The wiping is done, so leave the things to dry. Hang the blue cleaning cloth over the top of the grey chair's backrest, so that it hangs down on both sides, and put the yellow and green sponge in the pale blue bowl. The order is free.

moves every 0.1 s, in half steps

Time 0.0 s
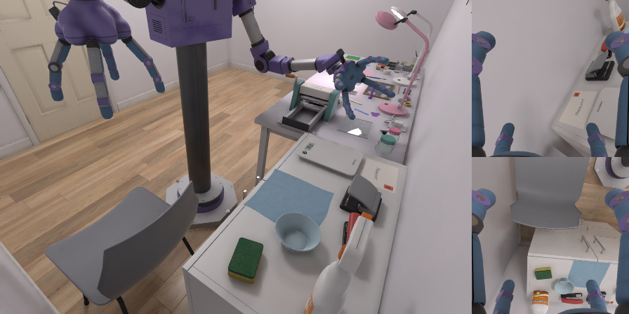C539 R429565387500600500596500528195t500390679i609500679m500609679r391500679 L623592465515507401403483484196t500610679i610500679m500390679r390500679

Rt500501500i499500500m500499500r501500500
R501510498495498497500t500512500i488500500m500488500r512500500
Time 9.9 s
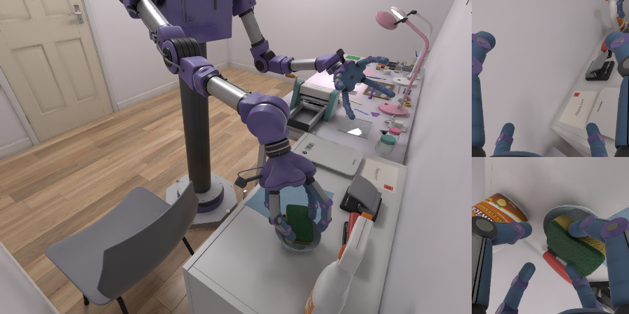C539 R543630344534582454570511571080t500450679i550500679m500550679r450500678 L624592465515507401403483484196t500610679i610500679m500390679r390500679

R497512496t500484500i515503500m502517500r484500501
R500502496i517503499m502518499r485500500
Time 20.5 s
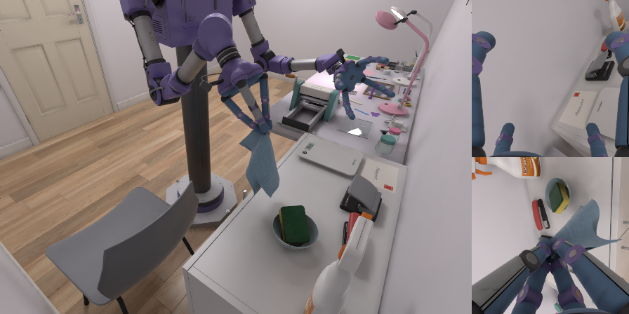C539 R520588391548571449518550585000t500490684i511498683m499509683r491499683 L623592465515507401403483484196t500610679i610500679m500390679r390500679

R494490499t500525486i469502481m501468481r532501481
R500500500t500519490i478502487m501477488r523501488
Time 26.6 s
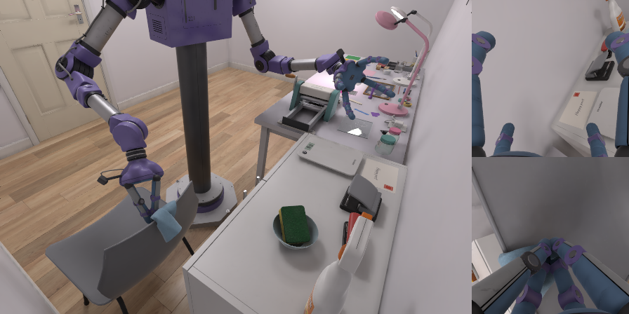C539 R438664376527576440543546578000t500491683i511499684m499510684r490500684 L623592465515507401403483484196t500610679i610500679m500390679r390500679

hold
hold
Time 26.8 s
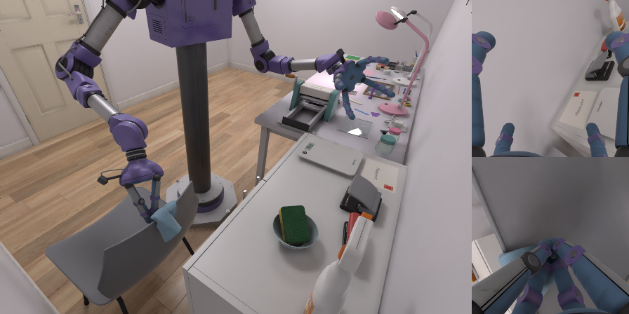C539 R438664376526576440543546578000t500491683i511499684m499510684r490500684 L623592465515507401403483484196t500610679i610500679m500390679r390500679

hold
hold
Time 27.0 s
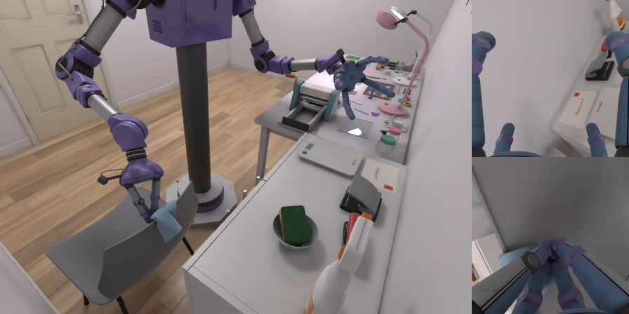C539 R438664376526576440543546578000t500491683i511499684m499510684r490500684 L623592465515507401403483484196t500610679i610500679m500390679r390500679

hold
hold
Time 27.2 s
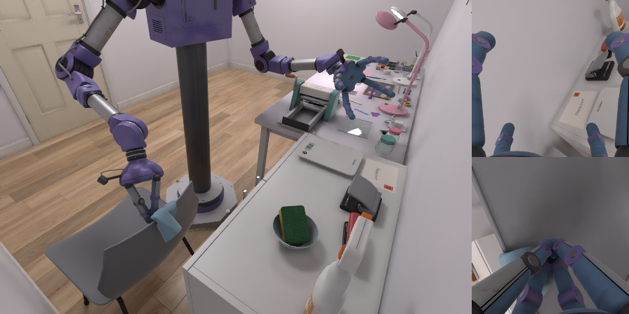C539 R438664376526576440543546578000t500491683i511499684m499510684r490500684 L623592465515507401403483484196t500610679i610500679m500390679r390500679

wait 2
Rt500513493i482501489m501481490r519500490
Rt500501496i497501494m501496495r504500495
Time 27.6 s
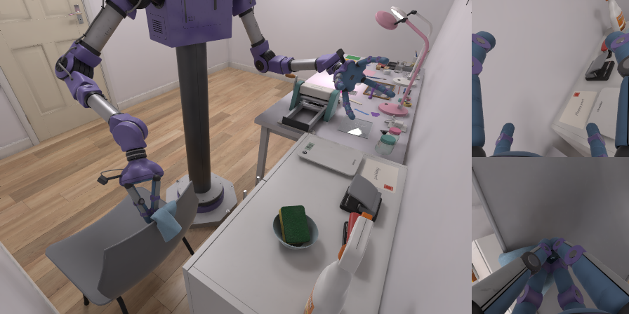C539 R438664376526576440543546578000t500490684i512499684m499510683r490499683 L623592465515507401403483484196t500610679i610500679m500390679r390500679

Rt500488497i511501495m501513498r487501498
Rt500484496i518502499m501518496r483501496
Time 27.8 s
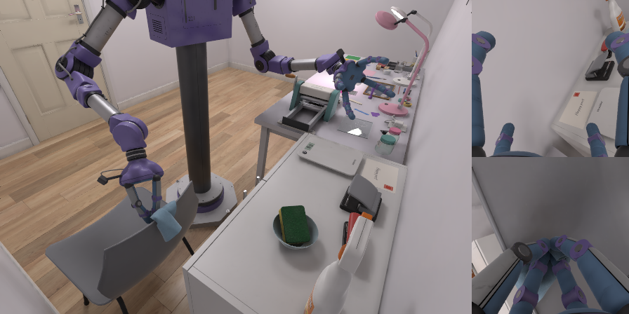C539 R438664376526576440543546578005t500487682i514499680m499512682r488499682 L623592465515507401403483484196t500610679i610500679m500390679r390500679

Rt500486498i517502497m501520496r482501499
Rt500492498i509501499m500512498r490500498
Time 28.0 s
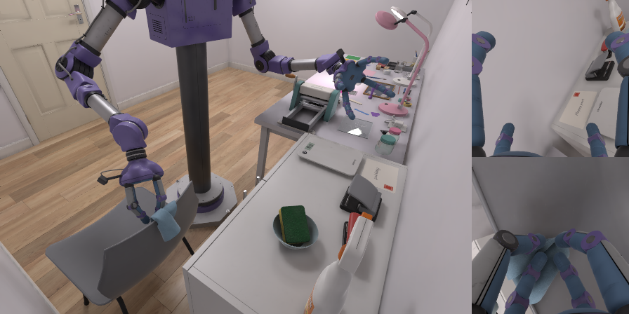C539 R438664376526576440543546578029t500475680i526500680m500524679r476500680 L623592465515507401403483484196t500610679i610500679m500390679r390500679

Rt500497499i502500499m500504500
hold
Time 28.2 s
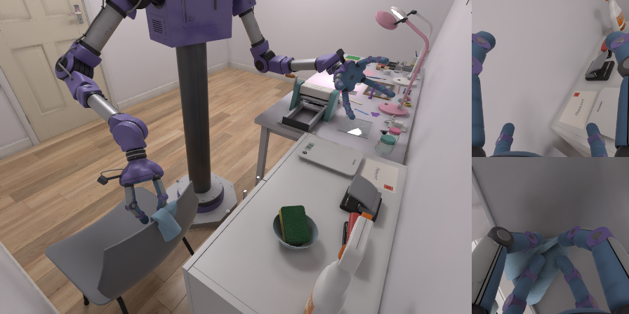C539 R438664376526576440543546578036t500473679i529500678m500529679r474500679 L623592465515507401403483484196t500610679i610500679m500390679r390500679

R490500506t500488500i511500500m500511500r485500500
R470500518t500476500i523500500m500523500r469500499
